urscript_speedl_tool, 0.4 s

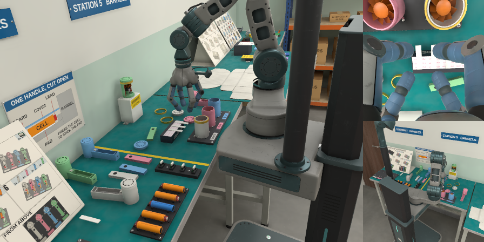R -17 477 1076, 0 100 -1, -93 0 -37, 44, tips 0 -32 157, 31 0 156, 0 31 157, -32 0 156. Base. Camera 592, -4 45 89, 100 8 0

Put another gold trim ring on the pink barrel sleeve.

speedl(in_tool([-0.196, 0.070, 0.066, 0.00, 0.00, 0.08]), a=5)
rq_move(185)
set_thumb([0.000, -0.015, 0.008])
set_index([0.027, 0.000, 0.010])
set_middle([0.000, 0.025, 0.010])
set_ring([-0.023, 0.000, 0.010])
set_base([0.000, 0.000, 0.000])
